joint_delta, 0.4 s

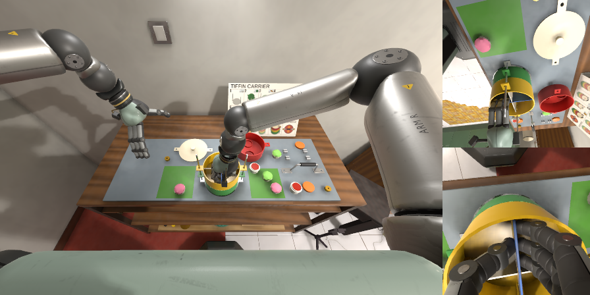R joints 102 16 -114 115 -59 0 98, 419 -2 128, 2 13 -99, 1 99 13, 0, tips 0 -8 145, 23 6 146, 0 7 147, -23 7 146. L joints 126 54 -125 107 -62 33 -49, 510 237 280, -4 -37 -93, 97 -25 6, 126, tips 0 98 129, 23 -97 132, 0 -97 132, -23 -97 132. Torso joints 795. Base. Head 0 52. Camera 130 2 694, 61 0 -79, 0 -100 0

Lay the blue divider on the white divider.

R500500500500500499500503t500496500i500504500m500504501r500504500 Lt500500500i500500499m500500499r500499499 B500500500 E501500
